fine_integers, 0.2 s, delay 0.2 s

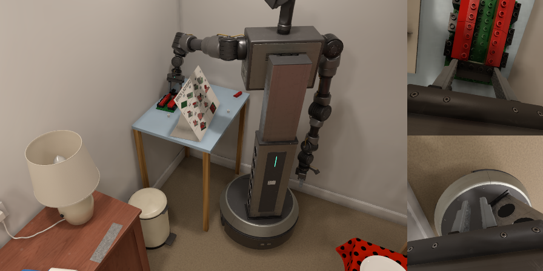R -71 -235 451, -16 0 -99, -89 43 14, 20. L 454 564 852, -34 16 -93, 42 91 0, 62. Base. Camera -1472 482 2042, 77 -5 -63, -6 -100 0
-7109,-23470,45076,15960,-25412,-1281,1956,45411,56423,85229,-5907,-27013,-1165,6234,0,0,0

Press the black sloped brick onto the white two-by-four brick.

-7104,-23473,45075,15960,-25412,-1287,1956,45350,56524,84643,-5911,-26993,-1189,5234,-3,0,3
